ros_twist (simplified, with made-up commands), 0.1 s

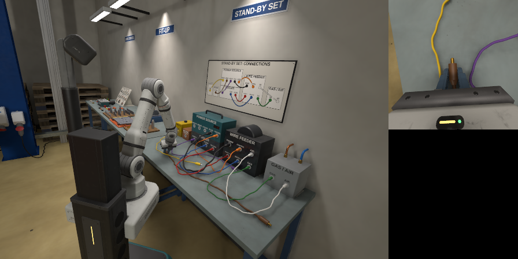R 528 -10 15, 36 32 -88, 66 -75 0, 21. Base. Camera -637 -457 616, 93 19 -31, 23 -97 7

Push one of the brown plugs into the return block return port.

twist: {linear: {x: 0.002, y: -0.002, z: 0.090}, angular: {x: 0.14, y: -0.10, z: 0.00}}
gripper: {position: 0.000}
cmd_vel: {linear: {x: 0.000, y: 0.000}, angular: {z: 0.00}}
